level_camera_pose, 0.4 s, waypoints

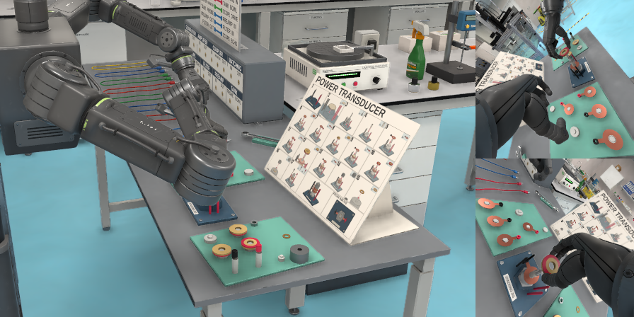R -60 607 1356, 1 100 -1, 65 0 76, 33, tips 14 16 104, 20 62 105, 5 63 105, -8 36 47, -18 35 43. L -114 569 1561, 0 100 0, -65 0 76, 32, tips 13 -8 91, 13 -70 92, 6 -37 62, -8 -34 56, -18 -33 51. Base. Camera 753, 1 41 91, 100 -2 0
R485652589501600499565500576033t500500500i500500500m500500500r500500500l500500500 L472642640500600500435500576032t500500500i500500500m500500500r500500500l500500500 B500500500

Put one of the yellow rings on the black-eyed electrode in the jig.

R485663589502600498565500576019t501512498i499495499m500494498r500499500 Lm500500499l500500501
